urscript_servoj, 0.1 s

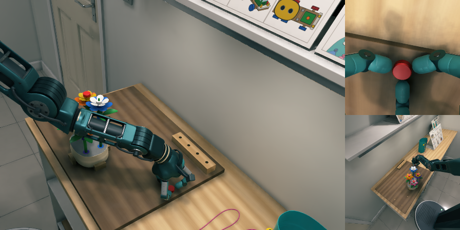R joints 37 38 34 25 -27 144, 551 -328 821, 11 -8 -99, -93 33 -14, 29, tips 0 -23 136, 19 11 136, -20 11 136. Torso joints 769. Base. Camera 119 -850 1634, 49 62 -61, 82 -58 7
servoj([0.6458, 0.6591, 0.5933, 0.4403, -0.4746, 2.5106])
rq_move(205)
set_thumb([0.000, -0.023, 0.136])
set_index([0.019, 0.011, 0.136])
set_middle([-0.020, 0.011, 0.136])
set_torso([0.769])
set_base([0.000, 0.000, 0.0000])

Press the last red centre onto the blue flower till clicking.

servoj([0.6457, 0.6576, 0.5956, 0.4401, -0.4755, 2.5114])
rq_move(216)
set_thumb([0.000, -0.018, 0.136])
set_index([0.016, 0.010, 0.136])
set_middle([-0.017, 0.010, 0.136])
set_base([0.000, 0.000, -0.0001])
